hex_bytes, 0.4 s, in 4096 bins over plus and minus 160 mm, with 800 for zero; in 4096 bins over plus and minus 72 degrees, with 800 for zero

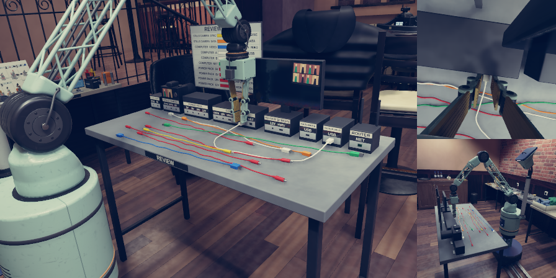R 100 409 1306, 0 100 0, 73 0 -68, 24. Base. Camera 466, -3 36 93, 100 8 0

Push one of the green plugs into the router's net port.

60AB1F72E7FD8028A2CBA800800800
